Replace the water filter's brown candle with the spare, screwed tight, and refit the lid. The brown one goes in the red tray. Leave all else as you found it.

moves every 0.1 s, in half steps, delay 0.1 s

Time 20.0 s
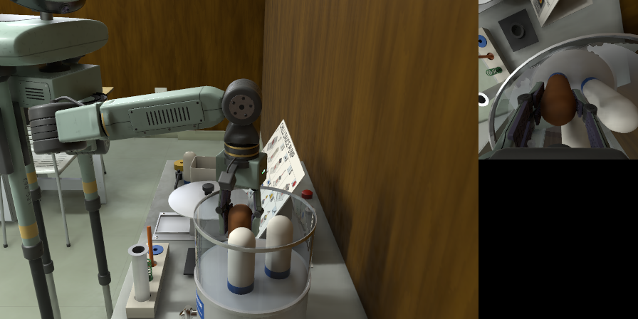C523 R503607424500600500599500485047e416566436

R502500499500388500500
R502500499498388501500
R502500499498388501500
R502500499498386501500
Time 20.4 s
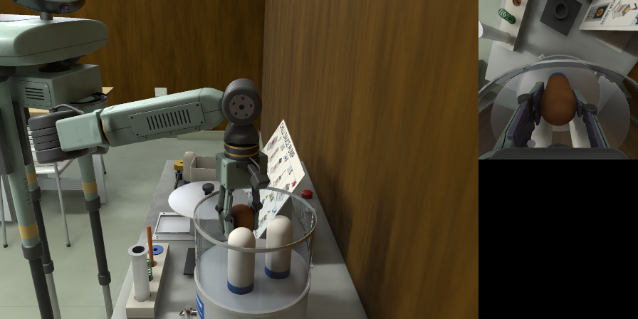C523 R503607424500600500571500571047e417569435

R502500499498386501500
R502500499498388501500e503500501
R502500499498388501500e499492503
R502500499498388501500
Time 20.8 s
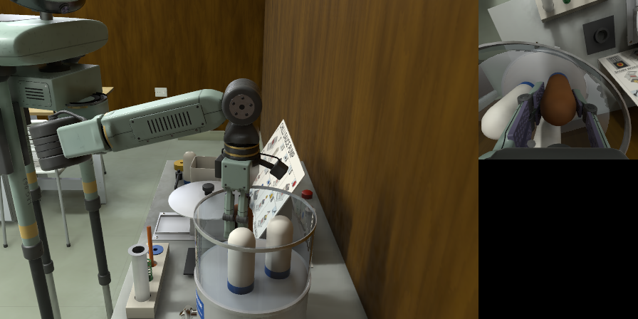C523 R503607423500600500496500600047e417570435

R502500499498386501500
R503500501499388498500
R503500501499386498500e495488503
R503500501499388498500
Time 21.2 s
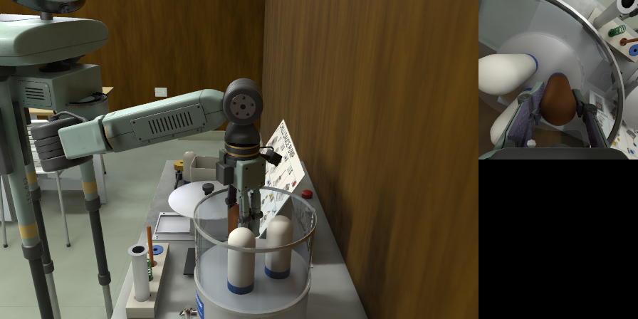C523 R503607423500600500424500565047e417570435

R501500502499386498500
R501500502499388498500
R501500502500390500500e496492502
R501500502500388500500
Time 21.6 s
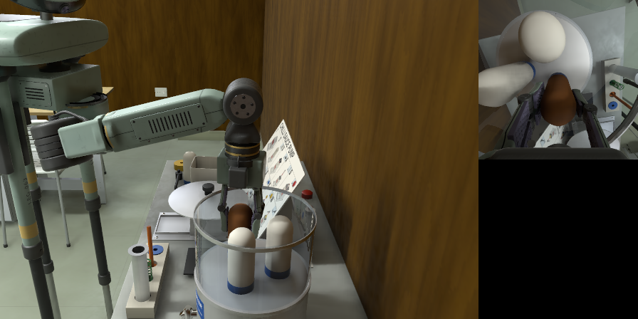C523 R503607423500600500400500498047e417570435

R501500502500386500500
R501500502500390500500
R501500502500386500500
R500500500500394500500
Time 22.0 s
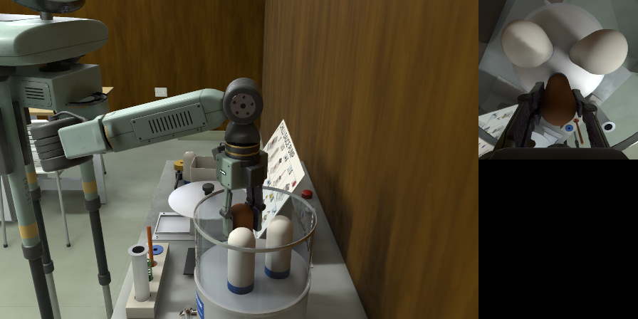C523 R504607423500600500442500419047e418572434

R500500500500432500500
R500500500500476500500
hold
hold
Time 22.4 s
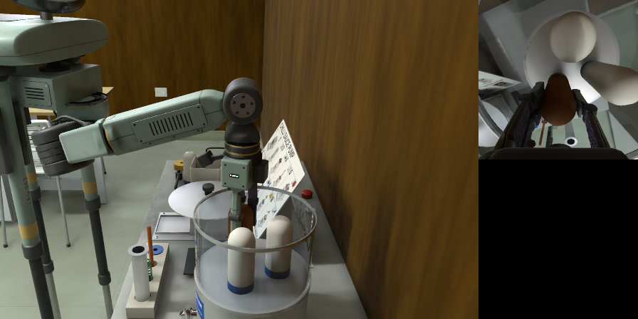C523 R504607423500600500469500405047e418573434

R500500500500500500510
hold
hold
hold
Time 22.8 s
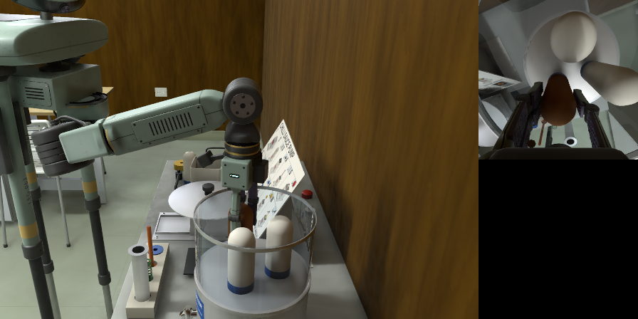C523 R504607423500600500469500405057e418573434

R500500500500508500500
R500500500500546500500
R500500500500586500500
R500500500500608500500
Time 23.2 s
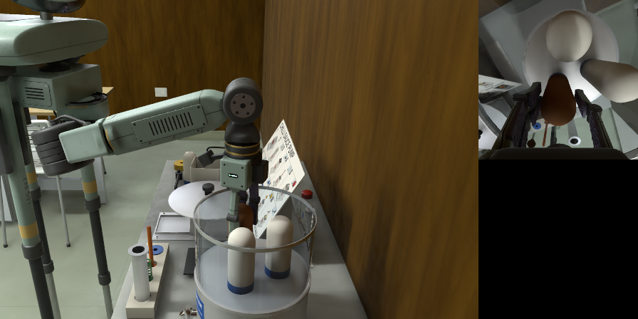C523 R504607423500600500449500414057e418572434

R500500500500614500500
R500498500500614500500e492480507
R500500500502610499500
R500500500500610500500
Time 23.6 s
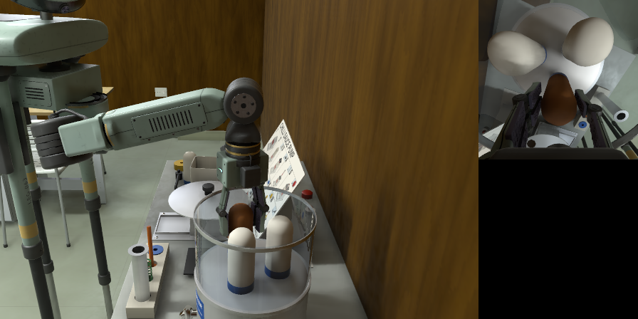C523 R504607424500600500401500489057e417568435

R500500500500610500500
R500500500499612498500
R497500499499610498500
R500500500500612500500
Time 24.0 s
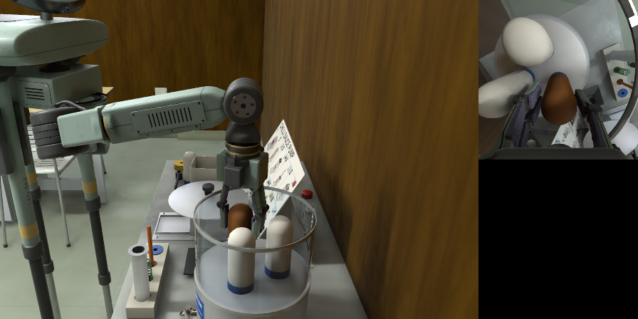C523 R504607423500600499425500566057e416565436

R500500500502610499500
R500498500500610500500
R500500500500612500500
R501500502500610500500
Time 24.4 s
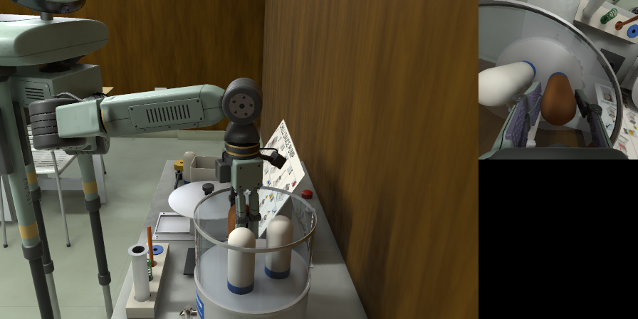C523 R503607423500600500486500599057e416561438

R500500500499612498500e498496501
R500498500499610498500
R500500500500610500500e502502499
R500500500500612500500e501504497
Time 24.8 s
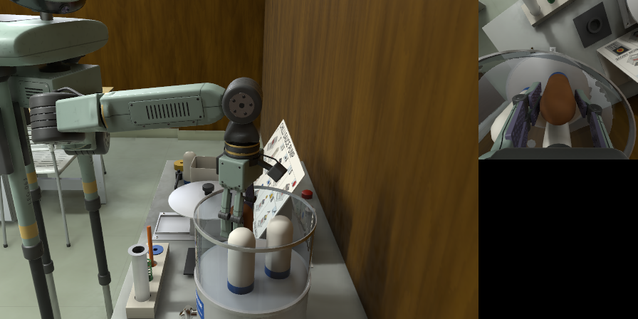C523 R504607423500600500563500577057e416560438

R500502500500612500500
R500500500500610500500e498500501
R500498500500610500500e500504500
R500500500500612500500
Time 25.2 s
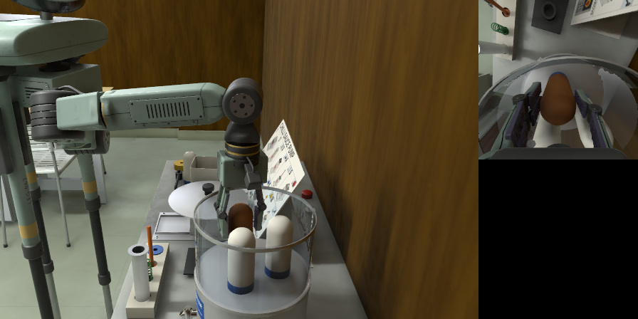C523 R503607424500600500600500496057e416560438

R500500500499612498500e499502498
R500500500499612498500
R500502500502612499500
R500498500500612500500e500482509
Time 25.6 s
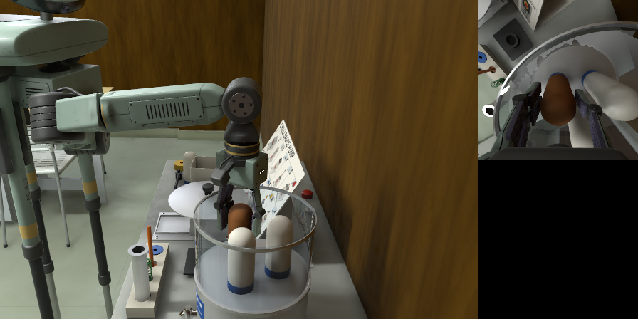C523 R504607423500600500572500431057e415558439

R500500500500602500500
R500500500500564500500
R500500500500526500500
hold
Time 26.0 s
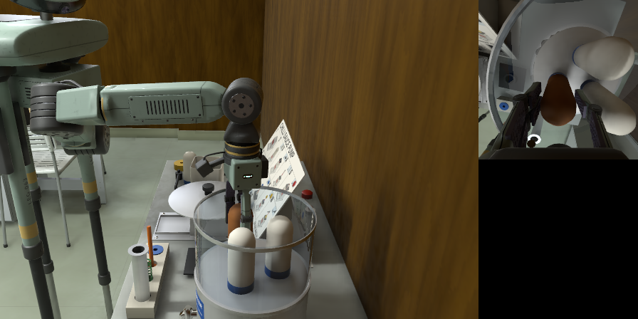C523 R504607423500600500521500402057e415556440

hold
R500500500500498500481
hold
hold
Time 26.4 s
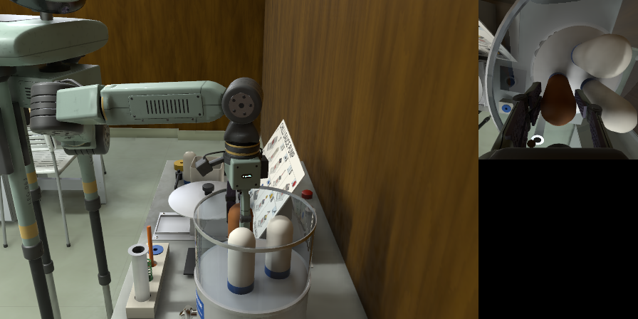C523 R504607424500600500520500402054e415556440

hold
hold
hold
R500500500500492500500
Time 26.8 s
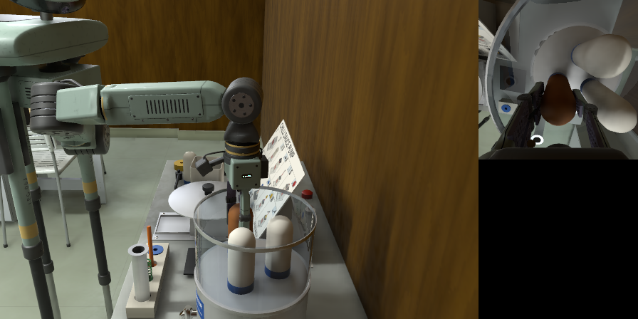C523 R504607424500600500521500402047e415556440

R500500500500454500500
R500500500500414500500
R500500500500392500500
R500500500500388500500
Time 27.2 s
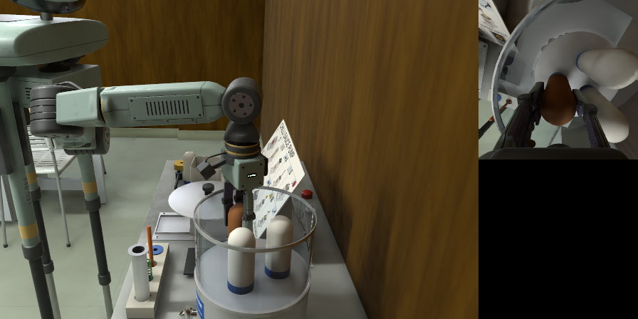C523 R504607424500600500567500426047e415559439

R500500500500390500500
R500500500501390502500
R500500500501388502500
R500500500500388500500
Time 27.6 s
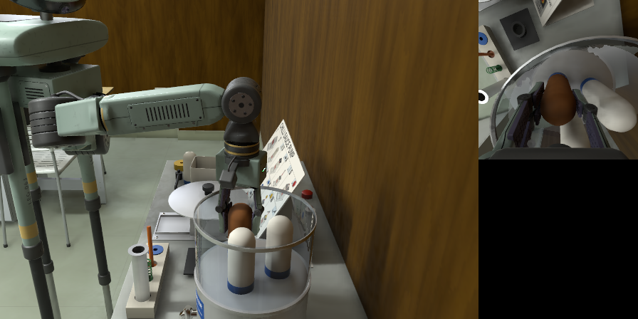C523 R503606424501600500600499498047e416563437

R500500500498388501500
R502500499498388501500
R502500499498390501500
R502500499498388501500
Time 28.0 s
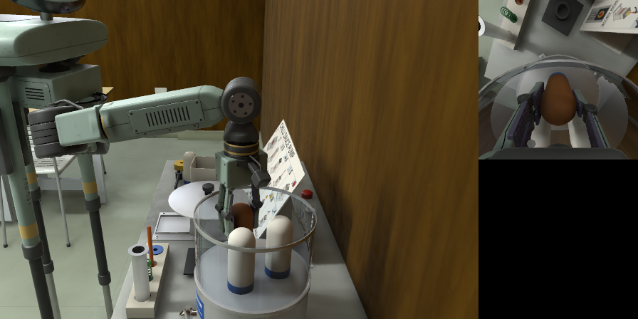C523 R503606424501600500576499564047e416567435

R502500499498386501500
R502500499498388501500
R502500499498388501500
R502500499498388501500e501498502
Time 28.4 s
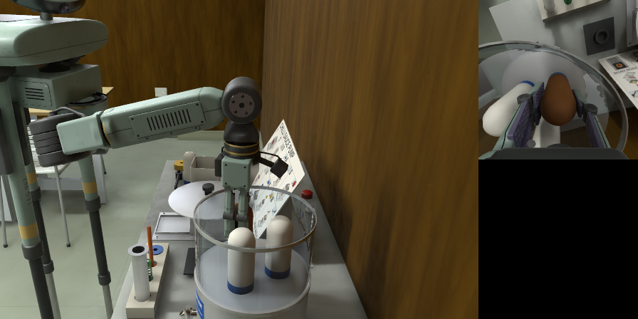C523 R503606424500600501493499600047e417570435

R502500499497390499500
R502500499499388498500
R503500501499388498500
R503500501499386498500e498492501
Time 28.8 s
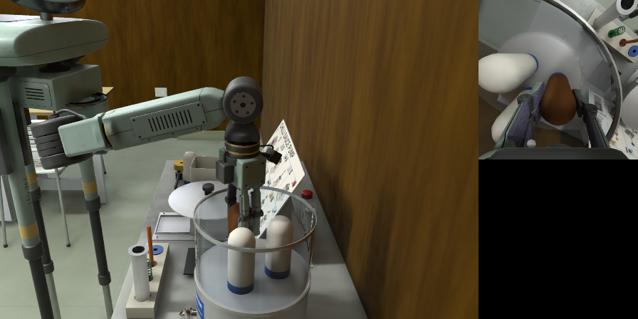C523 R503606423499600500423499564047e418571435

R503500501499388498500e493484504
R501500502499388498500
R501500502499388498500
R501500502500388500500e499506498
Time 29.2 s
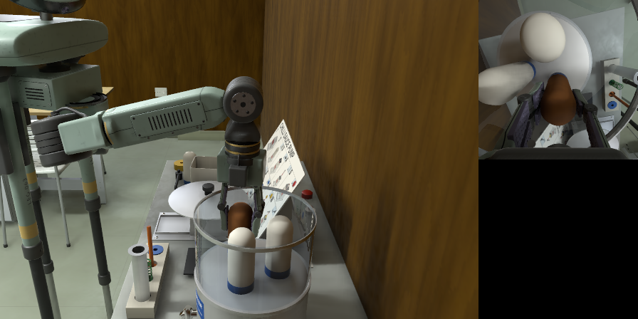C523 R503606423500600500400500497047e418570435

R501500502500388500500e496490502
R501500502500390500500
R500500500500390500500
R500500500500396500500
